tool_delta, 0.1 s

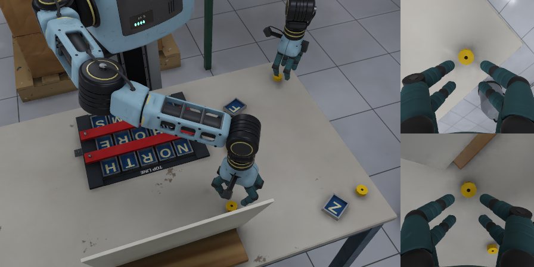R 88 846 496, 1 100 0, -92 0 39, 36, tips 19 -26 131, 19 26 131, -19 26 131, -19 -26 131. L 269 847 940, 0 100 0, 53 0 85, 37, tips 19 27 132, 19 -26 131, -19 -26 131, -19 26 131. Base. Camera 900, 0 78 63, 100 0 0

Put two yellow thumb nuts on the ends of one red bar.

R501500508500500506500t500500500i500500500m500501500r500500500 L501499507500499498499t500500500i500500500m500500500r500500500 B500500500
